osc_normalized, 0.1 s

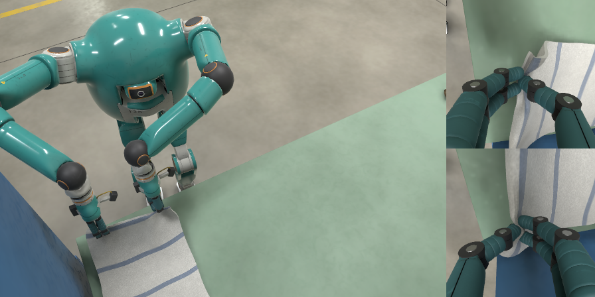R 582 -221 908, 19 3 -98, 97 13 19, 0, tips 0 -8 146, 12 5 147, -12 5 147. L 557 -48 901, 17 3 -99, 97 17 17, 0, tips 0 5 145, 12 -4 147, -12 -6 147. Base. Camera 1186 2 1971, -58 15 -80, 30 95 -4

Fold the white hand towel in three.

[0.004, 0.008, 0.072, 0.002, -0.041, -0.013, 1.00, 0.000, 0.000, 0.000, 0.000, 0.000, 0.000, 0.000, 0.000, 0.000, 0.011, 0.009, 0.073, 0.007, -0.032, -0.013, 1.00, 0.000, 0.000, 0.000, 0.000, 0.000, 0.000, 0.000, 0.000, 0.000, 0.000, 0.000, 0.000]
